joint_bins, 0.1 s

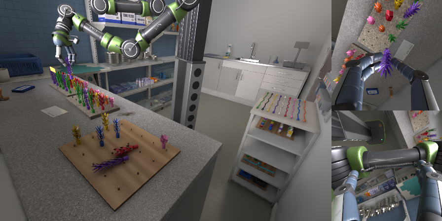R joints 0 80 129 0 111 0, 258 -224 1550, 0 0 -100, 100 0 0, 126, tips 0 -75 146, 12 74 147, -12 74 147. L joints -23 42 79 -39 -106 -118, 670 42 1149, -1 -2 -100, 58 82 -2, 16, tips 0 17 144, 12 -16 146, -12 -15 146. Torso joints 745. Base. Camera 558 1020 1324, -40 -80 -45, -91 41 6

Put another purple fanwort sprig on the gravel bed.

128 128 128 128 128 128 255 128 128 128 128 128 128 128 128 128 128 125 123 129 134 133 2 128 128 128 128 128 128 128 128 128 128 128 128 128
